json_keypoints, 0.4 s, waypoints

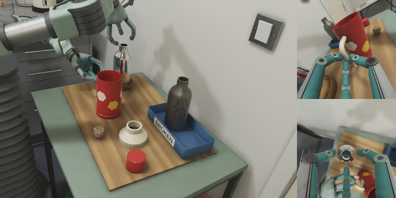R 629 -117 249, 41 7 -91, -30 -93 -21, 59, tips 0 -38 147, 32 19 146, -33 19 147. L 498 -173 108, 30 -91 -27, -95 -31 0, 12, tips 0 15 146, 15 -8 145, -8 -7 145. Base. Camera 83 -1006 622, 53 65 -54, 81 -57 11
{"right": {"points": [579.9, -126.1, 358.3, 641.3, -80.6, 257.7, 617.7, -154.2, 241.1], "thumb": [0.0, -37.7, 146.6], "index": [32.2, 18.7, 146.2], "middle": [-32.5, 18.8, 146.6]}, "left": {"points": [462.0, -63.5, 140.7, 482.3, -178.2, 107.7, 513.1, -168.2, 107.8], "thumb": [0.0, 15.5, 146.2], "index": [14.6, -8.0, 144.6], "middle": [-8.0, -6.9, 144.8]}, "base": [0.0, 0.0, 0.000]}

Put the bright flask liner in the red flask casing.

{"right": {"points": [577.5, -127.6, 318.9, 637.7, -89.0, 217.3, 617.9, -149.3, 203.4], "thumb": [0.0, -29.1, 146.6], "index": [26.7, 15.4, 146.1], "middle": [-25.8, 14.3, 146.6]}, "left": {"points": [462.2, -64.4, 140.3, 488.4, -177.3, 107.6, 507.5, -171.2, 107.7], "thumb": [0.0, 0.6, 138.2], "index": [14.2, -0.6, 142.6], "middle": [-8.6, 3.3, 142.4]}, "base": [-0.1, 0.0, 0.000]}
